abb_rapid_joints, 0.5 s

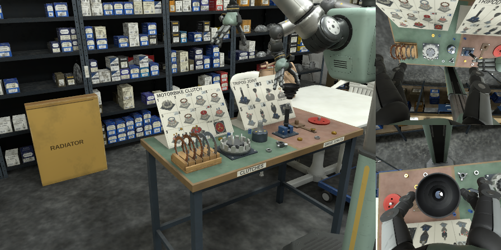R joints 107 2 -124 79 -72 56 71, 439 -20 285, -56 0 -83, 1 100 0, 91, tips 0 -57 145, 23 83 143, 0 52 146, -23 91 139. L joints 147 31 -139 92 -78 45 -135, 541 293 513, 0 0 -100, 0 -100 0, 126, tips 0 76 145, 23 -103 129, 0 -74 147, -23 -103 129. Torso joints 862. Base. Camera -725 1240 678, 82 -45 -35, -49 -87 -3
T_ROB_R: MoveAbsJ [107.5,2.2,-123.8,79.3,-71.8,56.0,71.0], vmax, fine, tool0;
T_ROB_R: g_MoveTo 91.3;
T_ROB_R: Set_thumb [0.0,-56.9,144.8];
T_ROB_R: Set_index [23.0,82.6,143.3];
T_ROB_R: Set_middle [0.0,52.0,146.4];
T_ROB_R: Set_ring [-23.0,91.1,138.6];
T_ROB_L: MoveAbsJ [147.1,31.4,-138.8,92.2,-77.8,45.3,-135.2], vmax, fine, tool0;
T_ROB_L: g_MoveTo 126.1;
T_ROB_L: Set_thumb [0.0,75.5,145.0];
T_ROB_L: Set_index [23.0,-102.5,128.9];
T_ROB_L: Set_middle [0.0,-74.0,146.5];
T_ROB_L: Set_ring [-23.0,-102.5,128.9];
Set_torso [862.0];
Set_base [0.0,0.0,0.0];

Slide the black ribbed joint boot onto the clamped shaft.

T_ROB_R: MoveAbsJ [106.2,0.2,-124.4,77.7,-71.4,56.3,69.9], vmax, fine, tool0;
T_ROB_R: g_MoveTo 76.4;
T_ROB_R: Set_thumb [0.0,-51.3,145.1];
T_ROB_R: Set_index [23.0,82.5,143.4];
T_ROB_R: Set_middle [0.0,43.0,146.5];
T_ROB_R: Set_ring [-23.0,90.9,139.0];
T_ROB_L: MoveAbsJ [147.1,31.5,-138.8,92.2,-77.8,45.3,-135.2], vmax, fine, tool0;
T_ROB_L: Set_thumb [0.0,75.7,144.9];
T_ROB_L: Set_index [23.0,-102.6,128.8];
T_ROB_L: Set_ring [-23.0,-102.6,128.8];
Set_base [-0.1,0.2,0.0];
